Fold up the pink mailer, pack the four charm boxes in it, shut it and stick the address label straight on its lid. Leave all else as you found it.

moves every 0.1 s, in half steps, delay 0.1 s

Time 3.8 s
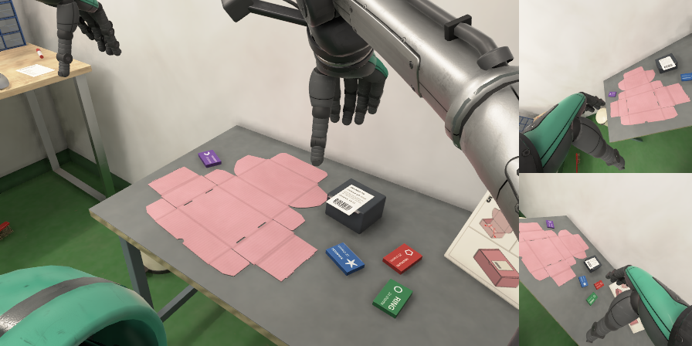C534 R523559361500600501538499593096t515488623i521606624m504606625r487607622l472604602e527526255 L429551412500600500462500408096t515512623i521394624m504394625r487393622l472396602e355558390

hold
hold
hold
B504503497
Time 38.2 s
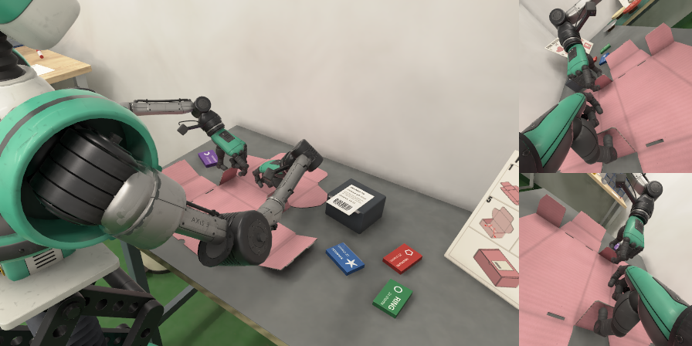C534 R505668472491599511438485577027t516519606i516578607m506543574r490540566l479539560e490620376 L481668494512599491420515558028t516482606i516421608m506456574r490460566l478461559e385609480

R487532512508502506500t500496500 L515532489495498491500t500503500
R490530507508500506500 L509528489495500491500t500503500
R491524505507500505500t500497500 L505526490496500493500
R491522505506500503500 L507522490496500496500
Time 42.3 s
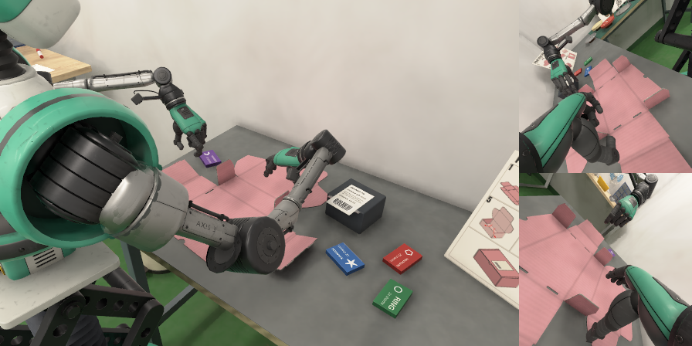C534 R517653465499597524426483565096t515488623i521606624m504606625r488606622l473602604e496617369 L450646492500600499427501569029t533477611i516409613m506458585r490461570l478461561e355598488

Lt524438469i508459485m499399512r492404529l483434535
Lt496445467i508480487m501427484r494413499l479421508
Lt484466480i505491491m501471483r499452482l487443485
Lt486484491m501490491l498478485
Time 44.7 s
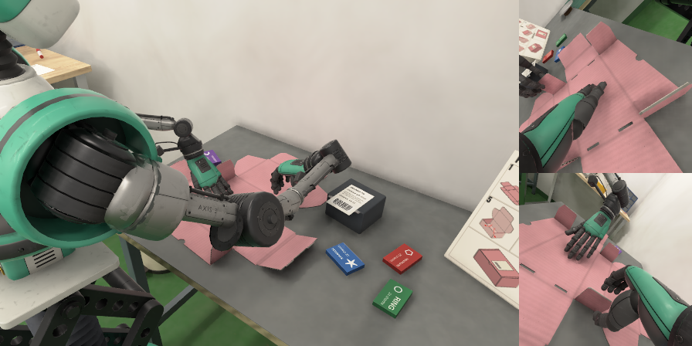C534 R517663466487598512428482567042t515517624i521572625m504576625r488579622l473573609e497612379 L457679479487598513428482567031t556396574i526357597m505344599r482355598l460377585e368609483

R500508500t500504500i500496500m500496500r500495500l500495500 Lm499504505
R503506500t500504500i500496500m500496500r500495500l500495500
R503506500t500504500i500496500m500496500r500495500l500495500 Lm498504505
R503504500t500504500i500496500m500496500r500495500l500495500 Lm498506507
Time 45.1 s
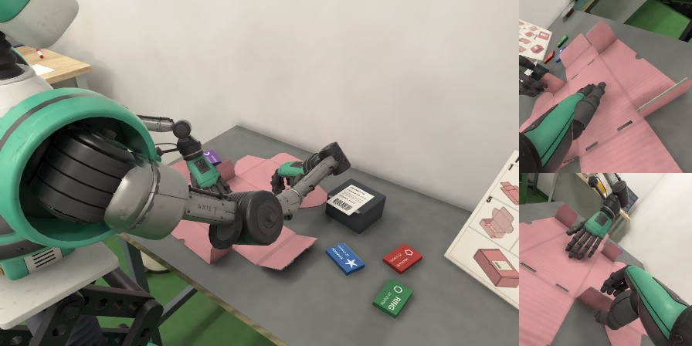C534 R517664466487598512428482567033t515521624i521567625m504571625r488573622l472567609e496612379 L457680479489599511428484567031t555396574i526357597m506343598r482355597l460377585e367609482

Rt500504500i500496500m500496500r500495500l500495500
Rt500504500i500495500m500496500r500495500l500495500 Lm497506507
Rt500504500i500495500m500496500r500495500l500495500 Lm497507508
Rt500504500i500495500m500496500r500495500l500494500
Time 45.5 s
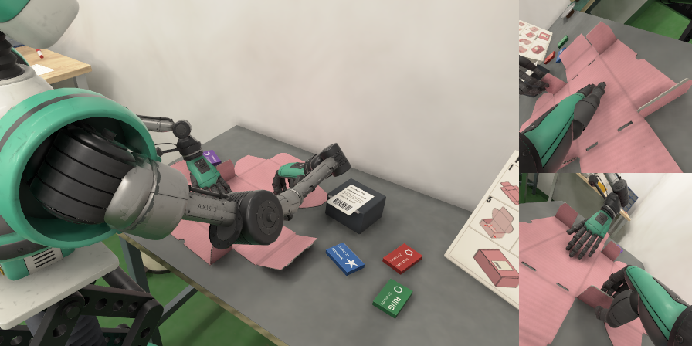C534 R517665466487598512428482567021t516527624i521561625m504565625r488566622l472560609e496612380 L458680479489599511428484568031t555396574i526357597m505344599r482355597l460377585e367609482

Rt499505500i500495500m500496500r500495500l500494500
Rt499505500i500495500m500496500r500495500 Lm497508509
Rt500505500i500495500m500496500r500495500
Rt500505500i500495500m500496500r500495500 Lm497508509
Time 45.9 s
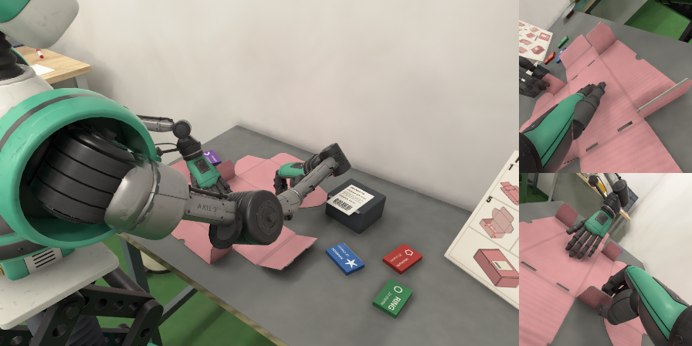C534 R517665466487598512428482567012t515532624i521555626m504561625r488560622l472554609e496612380 L458680479489599511428485568031t555396574i526357597m505345599r482355597l460377585e367609482

Rt500505500m500495500r500495500 L499512499m497509510
Rt500505500m500495500r500495500
Rt500501500m500495500r500495500
Rm500495500 Lm498509510
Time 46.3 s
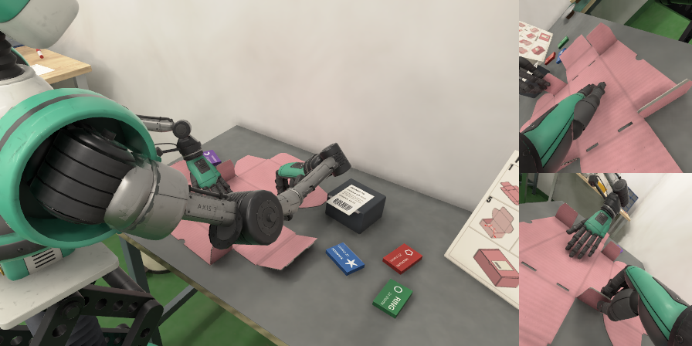C534 R517665466487598512428482567002t515537625i521552626m504554625r488553622l472553609e496612380 L458679478490599511428485568030t555396574i526357597m504346601r482355597l460377585e367609482

Rt501508498i500494498m500500499r500494500l500496500
Rt501515495i499491497m500500499r500496500
Rt502520493i499490496m500499498r500497498
Rr501495498 Lm497508509
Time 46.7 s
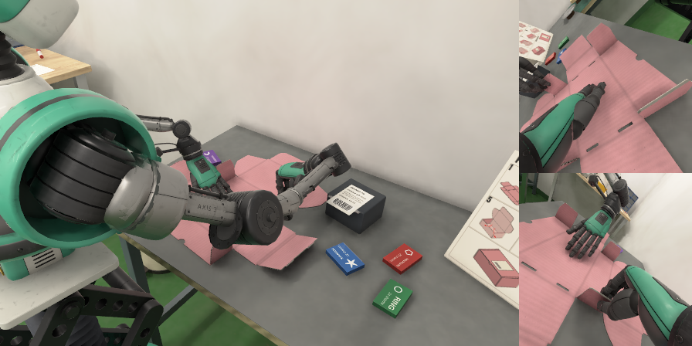C534 R517665466487598512428482567000t515537625i521550626m504552624r487550623l472550610e496612380 L458679478490599511428485568030t555396574i526357597m504346601r482355597l460377585e367609482

Rt502519493i499489496m500498499r501495498
Rr501496498 Lm497508508
Rr501495497 Lm498509509
hold
Lm498510509
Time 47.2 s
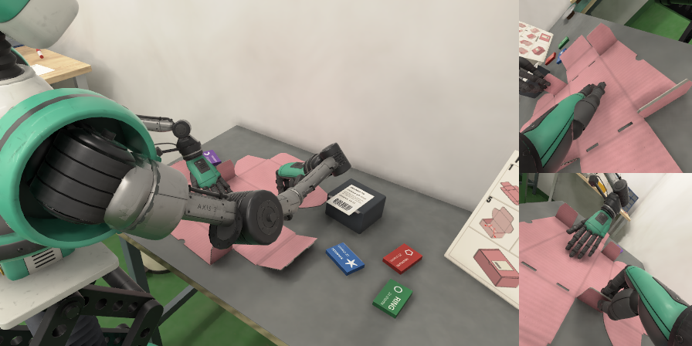C534 R518665466487598512428482567000t515538625i521550626m504552624r487550622l472549609e496612380 L458679478490599511428485568030t555396574i526357597m504346601r482355597l460377585e367609482

Lm498510510
R501502501
R503502503 Lm498511510
Lm498510510
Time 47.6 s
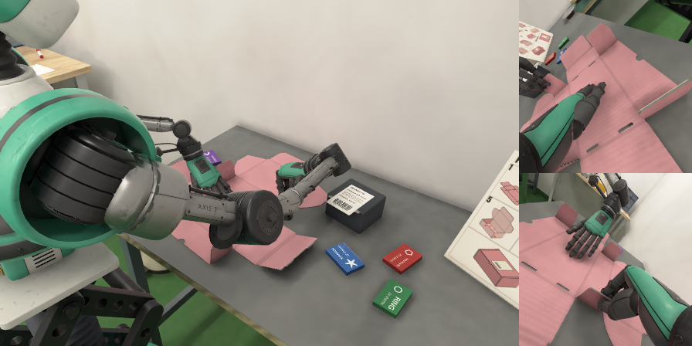C534 R518665466487598512428482567000t515538625i521550626m504552624r487550622l472549609e496611380 L458679478490599511428485568030t555396574i526357597m504346601r482355597l460377585e367609482

Lm498511511
Lm498511511
hold
R501502501501500499500
R493498498506500495500
R485492492513500488500 Lm498512512
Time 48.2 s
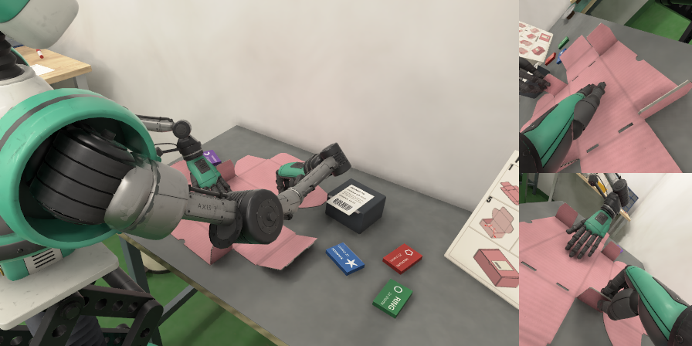C534 R517665466487598513428482567000t515538625i521550626m504552624r487550622l472549609e496613378 L458679478490599511428485568030t555396574i526357597m504347601r482355597l460377585e367609482

R477488484519500482500
R471488475522500480500
R469490469525500480500 Lm498511511
R465494465526500478500e478542406
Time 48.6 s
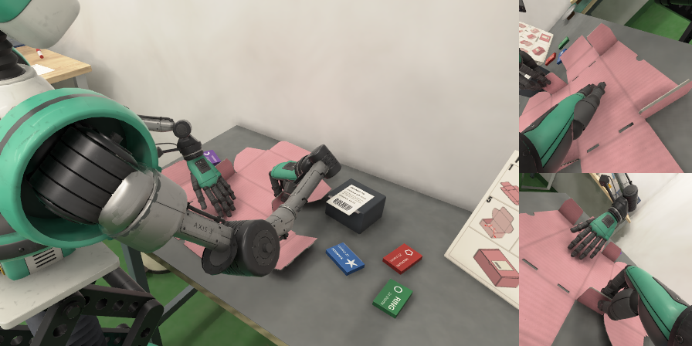C534 R514662463501597526426483565000t514537625i521550626m504552624r487551622l472549609e493623363 L458679478490599511428485568029t555396574i526357597m505347602r482355597l460377585e367609482

R462500465526498476500 Lm497511511
R460506463526498476500
R462512462528498477500
R463518463528498477500 Lm497511511
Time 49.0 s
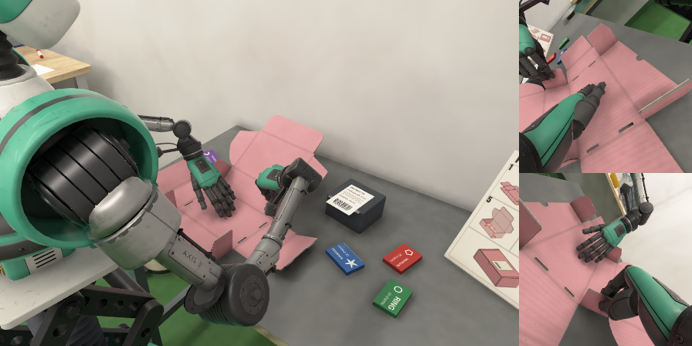C534 R509661458516590542423485562000t512537624i521550626m504552624r487550622l472549609e489628349 L458679478490599511428485568030t555396574i526357597m505347602r482355597l460377585e367609483

R465524465528498477500t507519493r501496498
R467530468525500477500
R470532471519500482500
R475532476513500488500t509519493m500499500
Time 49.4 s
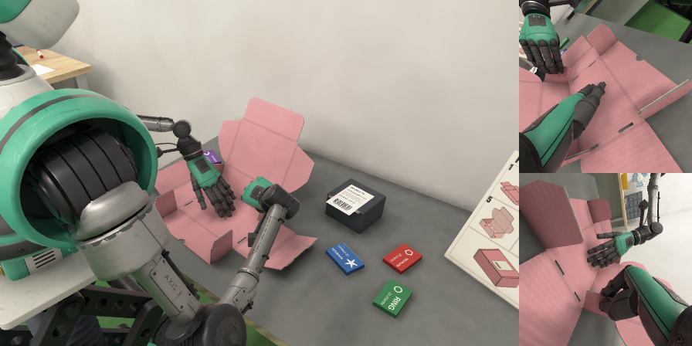C534 R503664451532574559421487559000t511537624i521550626m504552624r488550622l472549609e478632331 L458679478490599511428485568030t555396574i526357597m504347602r482355597l460377585e367609482

R484530482
R488526487 L494510503
R493520493499498501500 L488488508501498507500
L480462516494498503500m498510511
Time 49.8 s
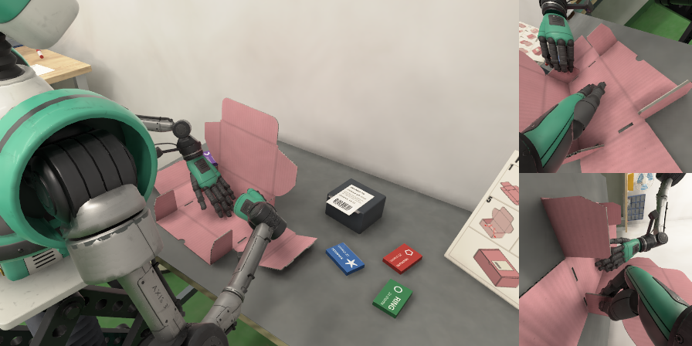C534 R500668448536569563420488559000t512537624i521550626m504552624r488551622l472549609e475632327 L458679478490599511428485568029t555396574i526357597m504347602r482355597l460377585e367609482

Rt510520493 L477448519483498497500m500508508
L478450515473496492500m501498498
L480464511466496493500m502492491
L484476506463496493500m502491491
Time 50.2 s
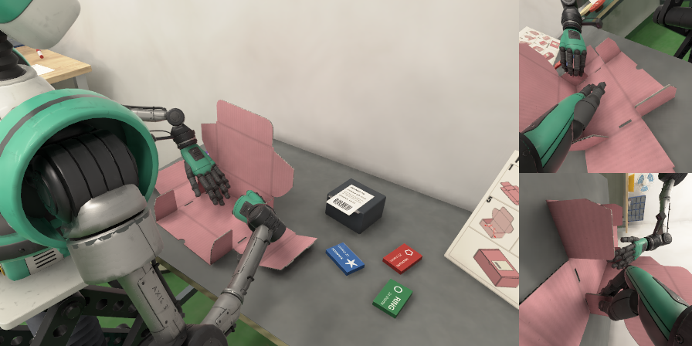C534 R500668448536569563420488558000t512537624i521550626m504552624r488550622l472549609e475632327 L454671480493600500427495568025t555396574i526357597m502356612r482355598l460377585e362607484

L487482504462494492500m501494494
L487486504462494492500
Rt510520493r500497498 L489490502462494494500e500508494
L493494498462494494500e507510493
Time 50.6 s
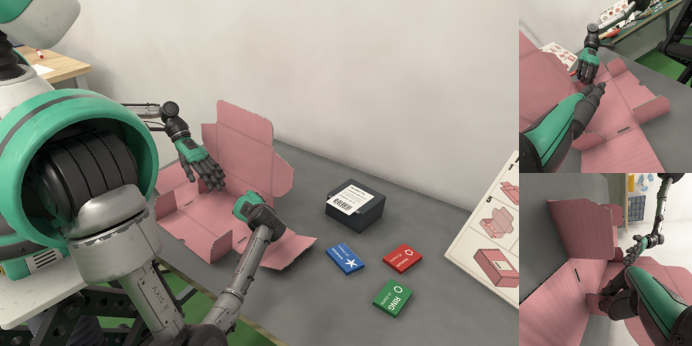C534 R500668448536569563420488558000t513537624i521550626m504552624r488550622l472549609e475632327 L451666480499597474425517564030t555396574i526357597m504347602r482355598l460377585e359608483

R499508499 L497502494462492494500
L502508490463490496500
Rt511520492r501497499 L506512489465488497500
L506512489468490497500
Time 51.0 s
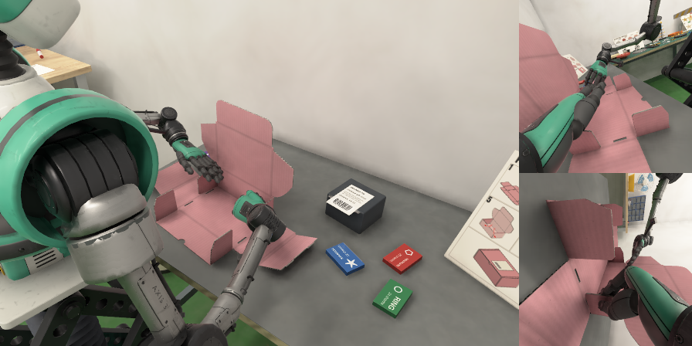C534 R500669448536569563420488558000t513538624i521551626m504552624r487551621l472549609e475632327 L450666478505586450423536553030t555396574i526357597m504347602r482355598l460377585e361611481

L505512490470490497500
L505512490476492498500
L503514494486496499500
L500518497
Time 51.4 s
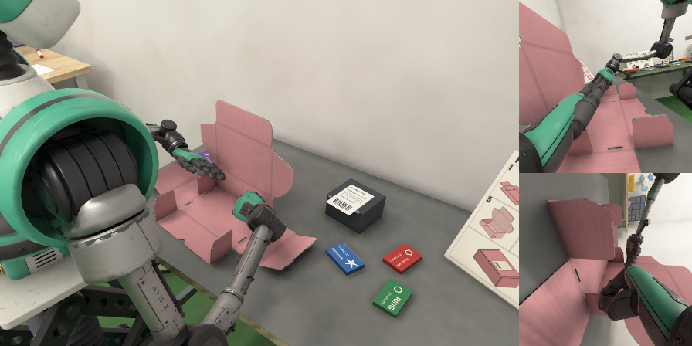C534 R500669448536569563420488558000t514538624i521551626m504552624r487551622l472549609e475632327 L452668476511574433421547539030t555396574i526357597m504347602r482355598l460377585e365616477

L500518500
L500518500
L500514500
L499514499
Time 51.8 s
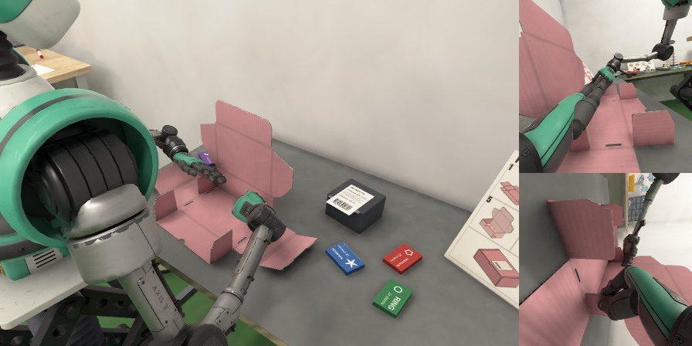C534 R500669448536569563420488558000t514538624i521551626m504552624r487551622l472549609e475632327 L452671475512572432421548538030t555396574i526357597m504347602r482355598l460377585e367617476

hold
L500512500
Ll499501501
hold
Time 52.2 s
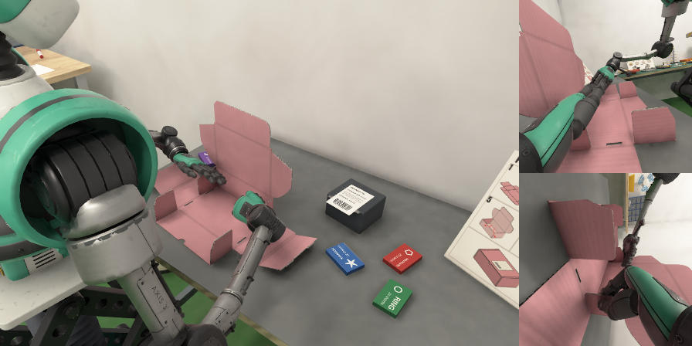C534 R500669448536569563420488558000t515538624i521551626m504552624r487551622l472549609e475632327 L452671475513574433422549539030t555396574i526357597m504347602r482355598l461377584e367617476

hold
Rt505510497i499494498r500499499 Ll498501502
Rt499500500i500501500m500499500r500499500
Rt500499500m500501500r500501500l500501500
Rt501499500i500502500m500502500r500502500l500502500 L497510500l499503503
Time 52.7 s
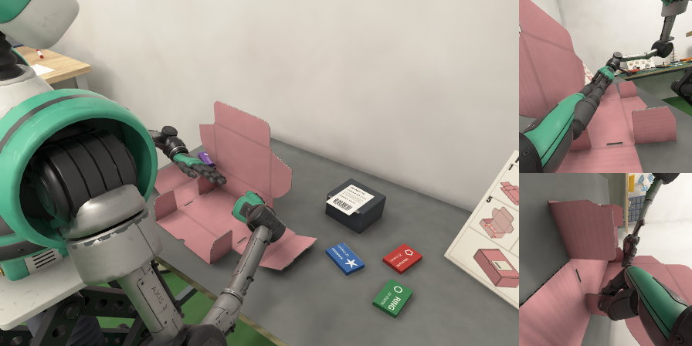C534 R499669448535569563420488558000t514537625i521551626m504552624r487551621l472549609e475632327 L452671475513574434422549539030t555396574i526357597m504347602r482355598l461376585e367617476

Rt501499499i500506501m500503500r500503500l500503500 Ll499504504
Rt501499499i500506501m500504500r500504500l500504500 Ll499503502
Rt502494500i500515500m500509501r500509500l500510500 Ll498500500
Rt502488500i500517500m500512501r500514500l500516500 Ll498498498
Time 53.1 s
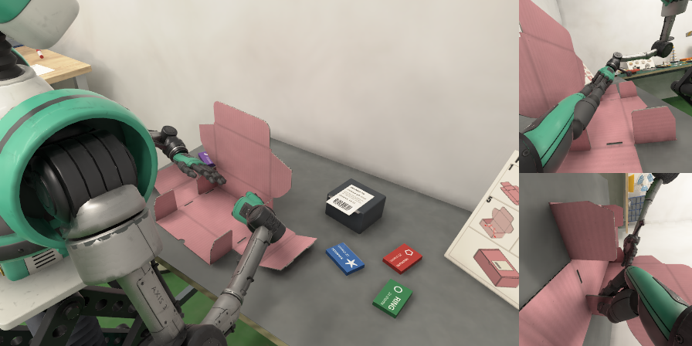C534 R499670447535570563420488558006t514533624i521552626m504556624r487555621l472553609e475632327 L452671475513574434422549539030t555396574i526357597m504347602r482355598l461379588e367617476

Rt501492500i500514500r500510500l501511500 Ll498499498
Rt500498500i500506499m500505500r500506500l500508500 Ll498499499
Rl500505500
Rm500501500 Ll499501501
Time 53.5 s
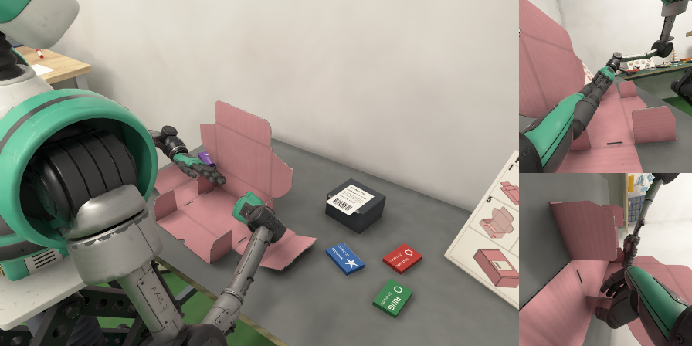C534 R499669447535570563420488558028t515525624i521568626m504566625r487567621l472566609e475632327 L452671476513574434422549539030t555396574i526357597m504347602r482355598l460376584e367617476

Ll499501500
hold
R497484497497500503500 Ll499502501
R492456491494500505500 Ll499503504
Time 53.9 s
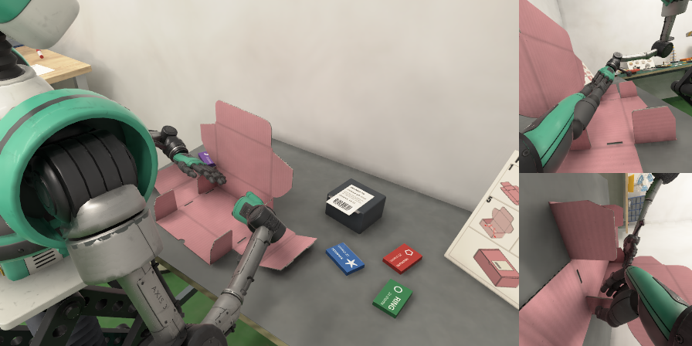C534 R499669447535570563420488558026t515526625i521568625m504567625r487568621l472570609e475632327 L452671476513574434422549539030t555396574i526357597m504347602r482355598l459376583e367617476

R481432477490500510500e509490481 Ll500504505
R466426461485500514500
R450438443482500516500 Ll499501501
R436462428482500516500 Ll499501501
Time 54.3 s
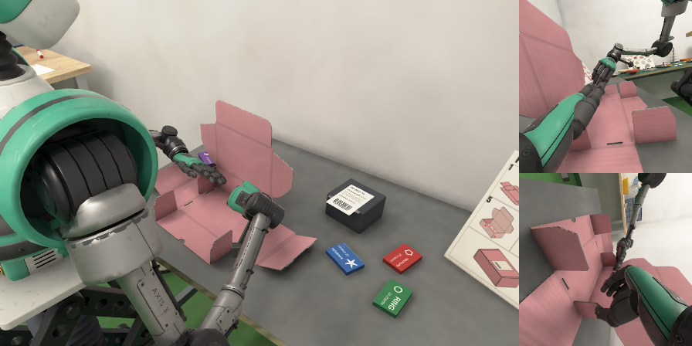C534 R495658443531575558420487559026t515526625i521568625m504567625r487568621l472570609e476630323 L452671476513574434422549539030t555396574i526357597m504347602r482355598l460379586e367617476

R436496428485500516500 Ll499500501
R446528441488500514500e469486449 Ll499500501
R465548462490500510500e470494468 Ll499500500
R482554481 Ll499500500
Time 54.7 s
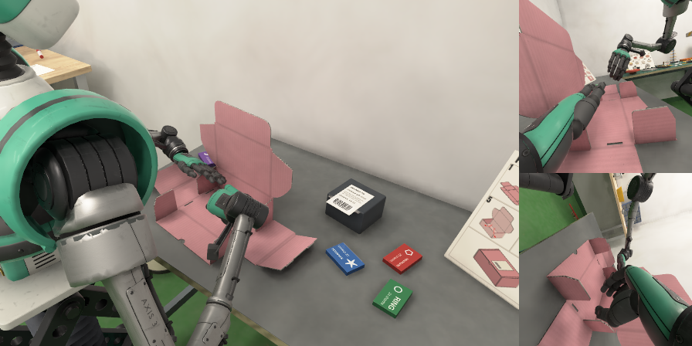C534 R482657427522584550422484561026t515526625i521568625m504567625r487568621l472570609e472626310 L452671475513574434422549539030t555396574i526357597m504347602r482355598l460377586e367617476

R496542496 Ll499501500
R500522500 Ll499499499
Ll499499498
Ll499500500
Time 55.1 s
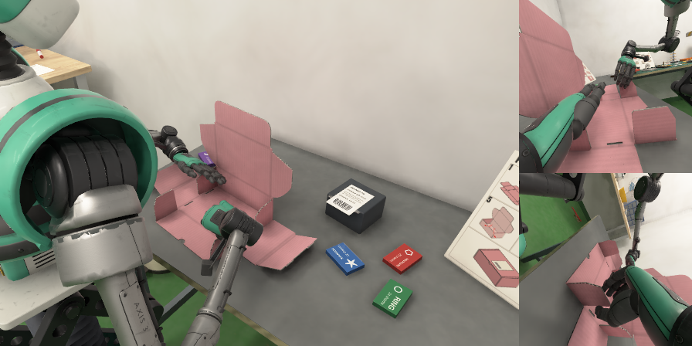C534 R481664426521585548422485561026t515526625i521568625m504567625r487568621l472570609e470626310 L452671476513574434422549539030t555396574i526357597m504347602r482355598l460377585e367617476

hold
hold
Rt500504500i500498500m500497500r500497500l500497500 Ll499500499
Rt500506500i500496500m500495500r500495500l500495500
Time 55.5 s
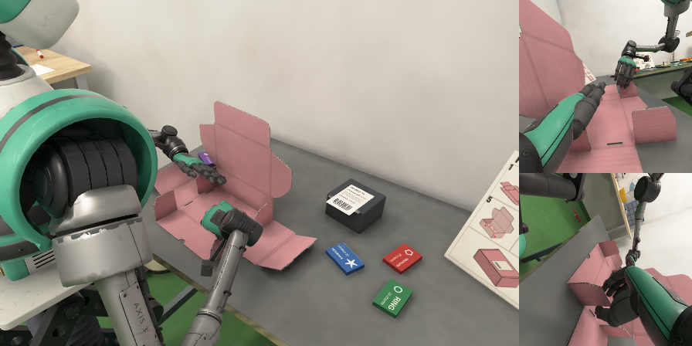C534 R481664426521585548422485561025t515527625i521567625m504567625r487567621l472570609e470626310 L452671476513574434422549539030t555396574i526357597m504347602r482355598l460377586e367617476

Ri500496500r500495500l500495500
Rt500505500i500496500m500495500r500495500l500494500
Rt500505500i500496500m500495500r500495500l500494500 Ll498499497
Rt500505500i500496500m500495500r500495500l501494500 Ll498499496
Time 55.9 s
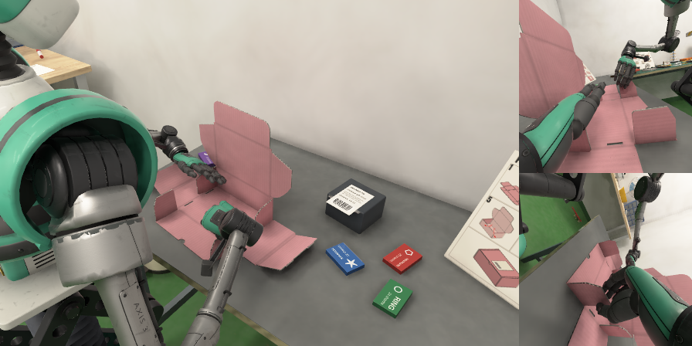C534 R481664426521585548422485561014t516533625i521563625m504561625r487561622l472563609e470626310 L452671476513574434422549539030t555396574i526357597m504347602r482355598l461378587e367617476

Rt499505500i500495500m500495500r500495500l501494500 Ll498498495
Rt499505500i500495500m500495500r500495500l500494500 Ll498498495
Rt500505500i500495500m500495500r500495500l500495500 Ll499499498
Rt500505500i500495500m500495500r500495500
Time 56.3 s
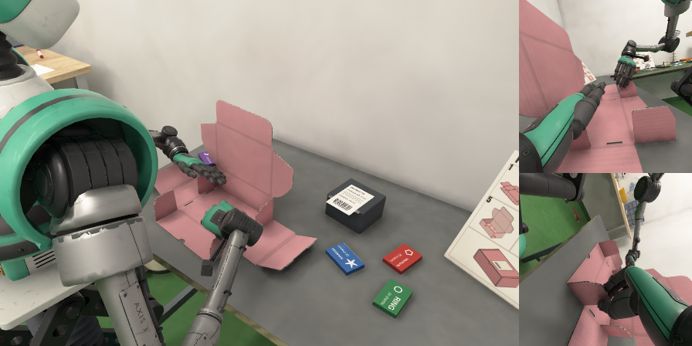C534 R481664426521585548422485561002t515539625i521556625m504554626r487554622l472555610e470626310 L452672476513574434422549539030t555396574i526357597m504347602r482355598l459375580e367617476

Rt500500499i500495500m500500499 Ll499501502
Rt501508497i500497499m501497498r500496500l500497500 Ll500502502
Rt502521492i499493496m501494497 Ll500502503
Rt504531486i499488493m501492496
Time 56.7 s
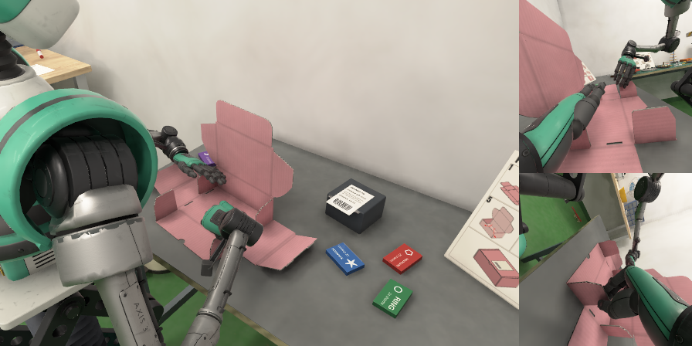C534 R481664426521585548422485561000t515539625i521554626m504554625r487550622l472552610e470626310 L452672476513574433422549539030t555396574i526357597m504347602r482355598l460376581e367617476

Rt504532485i499485493m501490496 Ll499501502
R500500503t504529485m501489494 Ll499502502
Ri499484493m500488494 Ll499502503
Rt503528486
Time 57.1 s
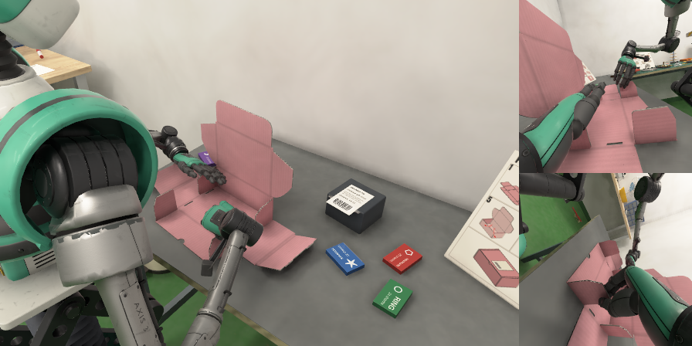C534 R481664426521585548422485561000t515543624i520555625m505555626r487548622l472551610e470626310 L452671476513574434422549539030t555396574i526357597m504347602r482355598l460377583e367617476

Ri499483492
Ll499501501
R501500501 Ll499502502
hold
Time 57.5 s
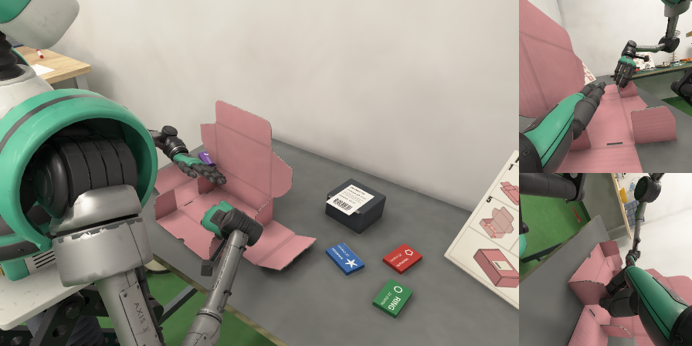C534 R480664426521585548422485561000t514543624i517555625m503555626r487548622l472551610e470626310 L452671476513574434422549539030t555396574i526357597m504347602r482355598l460377584e367617476

Ll499502502
Ll500502502
Ll500502503
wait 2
Ll499500500
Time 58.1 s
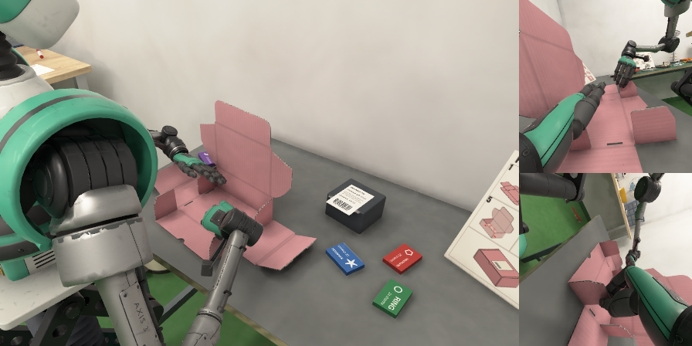C534 R481664426521585548422485561000t514543624i517555625m503555626r487548622l472551610e470626310 L452671476513574434422549539030t555396574i526357597m504347602r482355598l461378587e367617476

R500500503
Ll498499499
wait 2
R500504508
R500510511499500501500
R505510514494500505500
R513508517488502511500
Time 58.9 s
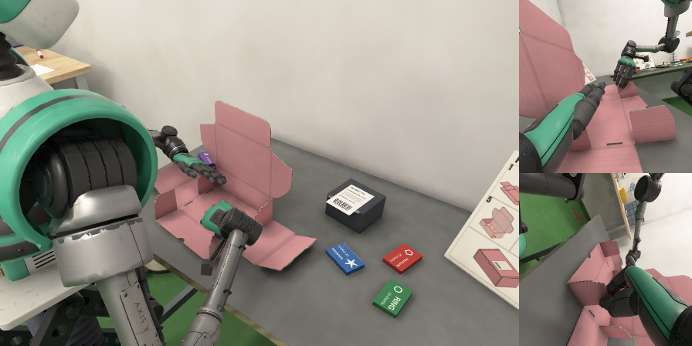C534 R480665427521585548422485561000t513543624i517555625m503555626r487548622l472551610e470626311 L452671475513574434422549539030t555396574i526357597m504347602r482355598l460376584e367617476

R522508521482502516500
R526510525478500520500t505527487i503482492m502487493
R530514527477500522500
R531516528475502520500 Ll500501501
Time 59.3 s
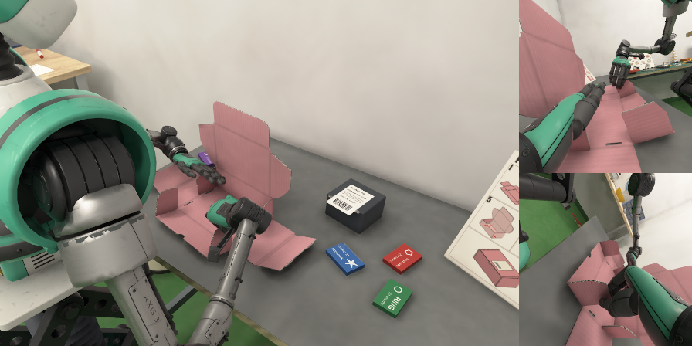C534 R482664430512591539424483562000t513543624i517555625m503556626r487548622l472551610e475628318 L452671475513574434422549539030t555396574i526357597m504347602r482355598l460376585e367617476

R531520528475502520500t504526487m501485492
R530524527475502520500
R530526527478502518500 Ll499501500
R527528524481500518500
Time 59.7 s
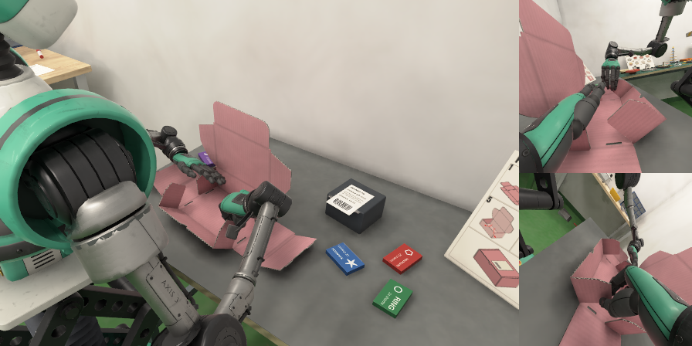C534 R487665435497597522427482565000t514544623i517555625m505556627r487548622l472551610e483630334 L452671475513574434422549539030t555396574i526357597m504347602r482355598l460377585e367617476

R526530522482500516500
R523530522483502513500 Ll499500500
R519530521485502511500 Ll499500500
R518528516490500510500t503525488m500484491 Ll499500500
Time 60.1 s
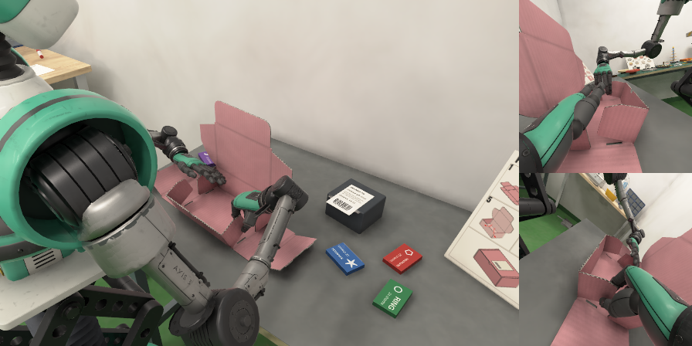C534 R490669438487598512428482567000t514544623i517555625m505556627r487548622l472551610e486629342 L452672475513574434422549539030t555396574i526357597m504347602r482355598l460377584e367617476

R515528513493500507500
R512526513494502503500
R508520509497502500500
hold
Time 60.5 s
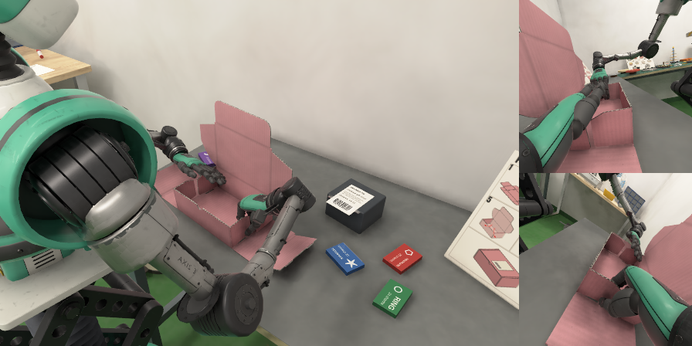C534 R493674441481598505429483568000t515543624i517555625m505556627r487548622l472551610e487629349 L452672475513574434422549539030t555396574i526357597m504347602r482355598l460376583e367617476

R504506504 Ll499501501
hold
Ll499501502
L500514500500500500500
Rm500483490 L503522503509500492500l499502504
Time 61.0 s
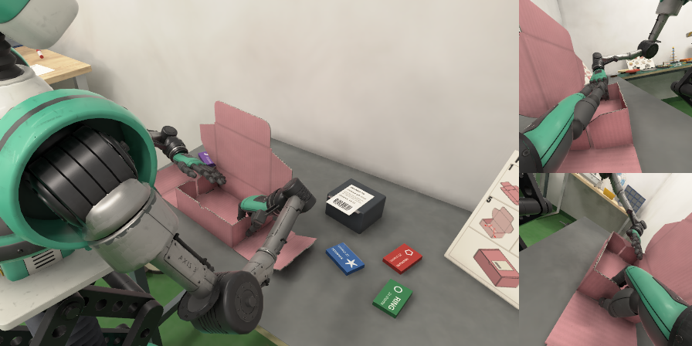C534 R493674441481598505429483568000t515543624i517555625m505556627r487548622l472551610e487629349 L452671475513574434422549539030t555396574i526357597m504347602r482355598l460376584e367617476

L504528504518498484500l499503504
L505532506522500480500
L504534507522500480500l500505506
L505534506518500481500l500501501
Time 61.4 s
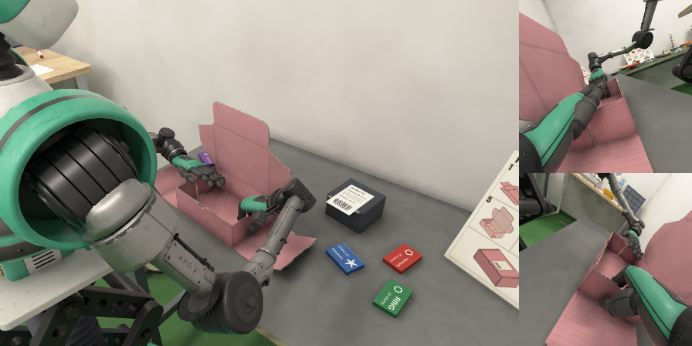C534 R493674441481598505429483568000t515543624i517555625m505556626r487548622l472551610e487629349 L454675477524580446429553547030t555396574i526357597m504347602r482355598l460378587e365619475

L506530503513500488500e500506494
L506526497504500496500l500499498e506504497
Rt501525489m500484491 L506522495499500501500t499499500e509504497
L507520490e512506495
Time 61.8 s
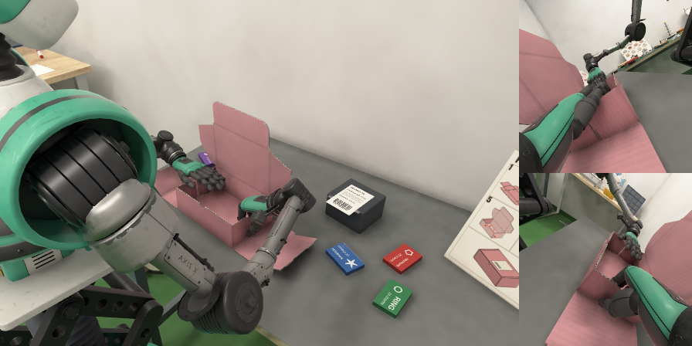C534 R493674441481598505429483568000t515543624i517555625m505555626r487548622l472551610e487629349 L455678478533582454434555552029t555396574i526357597m504347602r482355598l460378586e364619474

L506520489t500500501l499500500e512506495
Rt501526487m499483489 L508520488e513504493
Lt501501501
Rm500485491 Lt500501502
